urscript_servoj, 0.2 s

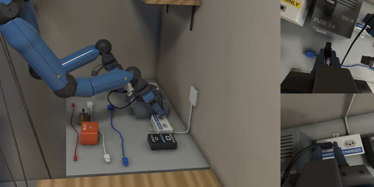R joints -25 27 68 -17 -61 29, 685 7 78, 61 0 -79, 1 -100 0, 33. L joints -12 5 115 -4 -97 19, 519 139 131, 39 0 -92, 14 -99 6, 19. Torso joints 705. Base. Camera 274 -1398 782, 20 90 -39, 98 -19 7
servoj([-0.4431, 0.4731, 1.1862, -0.3023, -1.0644, 0.5028]) # right
rq_move(165) # right
servoj([-0.2116, 0.0809, 2.0120, -0.0778, -1.7004, 0.3376]) # left
rq_move(205) # left
set_torso([0.705])
set_base([0.000, 0.000, 0.0000])

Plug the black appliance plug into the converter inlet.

servoj([-0.4451, 0.4752, 1.1507, -0.3139, -1.0374, 0.5250]) # right
rq_move(255) # right
rq_move(254) # left
set_base([0.000, 0.000, 0.0001])
